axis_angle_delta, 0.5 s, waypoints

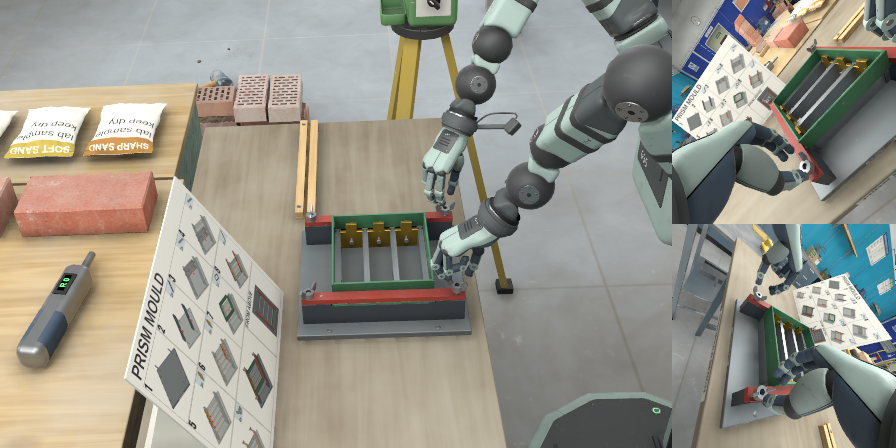R 449 -99 113, 0 0 -100, 66 75 0, 22, tips 13 22 105, 20 56 106, 6 56 106, -8 34 55. L 445 107 113, 0 -2 -100, -100 -5 0, 22, tips 13 -22 105, 19 -56 105, 5 -56 105, -8 -34 55. Base. Camera 582 1163 1065, 4 -78 -63, -100 -1 -5

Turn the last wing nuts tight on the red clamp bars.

right position: 0.1 -0.3 -0.8; rotation: 0.00 0.00 1.00 49.8; gripper: 2.2; thumb: 0.0 0.0 0.0; index: 0.0 0.0 0.0; middle: 0.0 0.0 0.0; ring: 0.0 0.0 0.0
left position: 0.1 -0.3 -1.0; rotation: 0.00 0.01 1.00 51.1; gripper: 2.2; thumb: 0.0 0.0 0.0; index: 0.0 0.0 0.0; middle: 0.0 -0.1 0.0; ring: 0.0 0.0 0.0
base: 0.0 0.0 0.0
